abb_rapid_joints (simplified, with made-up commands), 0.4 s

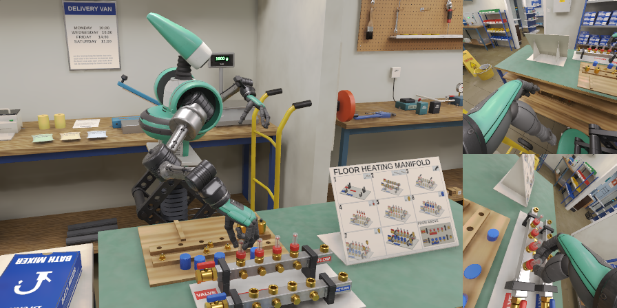R joints -49 40 95 70 83 -85 -57, 17 -767 148, -1 0 -100, 95 -30 -1, 8, tips 14 35 124, 23 59 125, 6 57 125, -10 40 65, -21 39 59. L joints 45 45 -33 129 89 -76 27, 336 21 263, -39 -37 -84, -66 75 -3, 96, tips 15 12 123, 21 -106 124, 4 -106 125, -13 -107 122, -28 -104 102. Torso joints 296. Base. Camera -313 -1709 724, 29 90 -31, 95 -30 1
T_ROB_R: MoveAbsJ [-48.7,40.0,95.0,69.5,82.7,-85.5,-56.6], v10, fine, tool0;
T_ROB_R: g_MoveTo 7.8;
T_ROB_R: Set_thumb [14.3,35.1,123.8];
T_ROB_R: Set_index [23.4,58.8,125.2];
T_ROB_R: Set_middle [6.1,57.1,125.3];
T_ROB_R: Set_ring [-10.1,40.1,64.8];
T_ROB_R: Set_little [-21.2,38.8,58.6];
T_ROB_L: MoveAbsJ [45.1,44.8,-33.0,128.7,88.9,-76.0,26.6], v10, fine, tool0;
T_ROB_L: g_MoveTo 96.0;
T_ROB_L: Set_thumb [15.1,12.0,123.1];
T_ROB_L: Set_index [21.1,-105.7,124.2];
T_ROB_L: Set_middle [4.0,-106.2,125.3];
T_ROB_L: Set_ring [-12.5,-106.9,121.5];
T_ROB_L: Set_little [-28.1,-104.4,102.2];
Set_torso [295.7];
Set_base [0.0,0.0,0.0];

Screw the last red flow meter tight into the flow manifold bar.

T_ROB_R: MoveAbsJ [-47.5,28.3,89.5,96.3,50.9,-73.8,8.6], v300, fine, tool0;
T_ROB_R: g_MoveTo 0.0;
T_ROB_R: Set_thumb [16.4,45.0,121.4];
T_ROB_R: Set_index [22.4,53.0,123.4];
T_ROB_R: Set_middle [6.0,52.3,122.5];
T_ROB_R: Set_ring [-10.0,40.2,60.6];
T_ROB_R: Set_little [-20.2,38.8,55.6];
Set_base [-0.1,0.1,0.0];
